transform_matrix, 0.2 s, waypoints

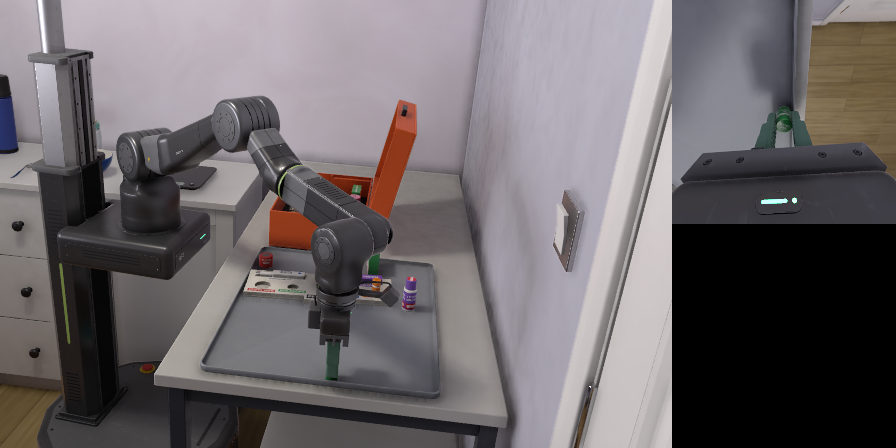R 636 -484 866, 0 0 -100, 18 -98 0, 21. Camera 800 -1412 1511, -17 91 -38, 98 21 6
matrix: 0.984 0.177 0.002 0.636 0.177 -0.984 0.001 -0.484 0.003 0.000 -1.000 0.866; gripper: 0.021

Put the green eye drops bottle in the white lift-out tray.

matrix: 0.984 0.177 0.003 0.635 0.177 -0.984 0.001 -0.483 0.003 -0.001 -1.000 0.885; gripper: 0.017
